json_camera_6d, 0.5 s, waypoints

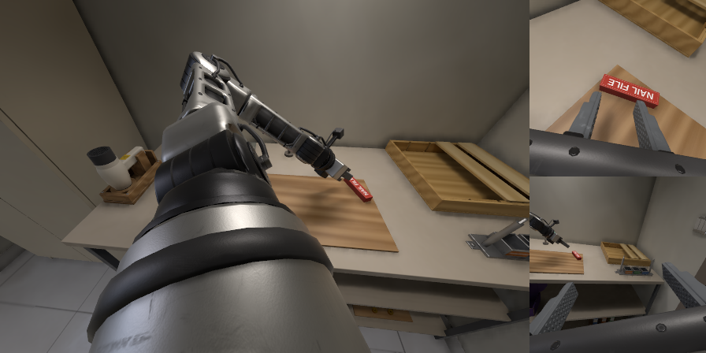R 309 307 -129, 38 -55 74, 85 -12 -52, 110. L 264 -15 596, 72 26 64, 40 60 -69, 43. Base. Head 75 41. Camera 477, 0 -75 -66
{"right": {"position": [0.309, 0.307, -0.129], "rotation": [-0.373, -0.824, -0.426, 0.848, -0.116, -0.516], "gripper": 0.110}, "left": {"position": [0.264, -0.015, 0.596], "rotation": [0.566, -0.758, -0.325, 0.402, 0.598, -0.694], "gripper": 0.043}, "base": [0.000, 0.000, 0.000], "head": [1.310, 0.716]}

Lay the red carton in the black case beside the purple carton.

{"right": {"position": [0.309, 0.307, -0.129], "rotation": [-0.373, -0.824, -0.426, 0.848, -0.117, -0.516], "gripper": 0.110}, "left": {"position": [0.308, -0.027, 0.619], "rotation": [0.322, -0.940, -0.115, 0.854, 0.341, -0.393], "gripper": 0.043}, "base": [0.000, 0.000, 0.000], "head": [1.309, 0.717]}
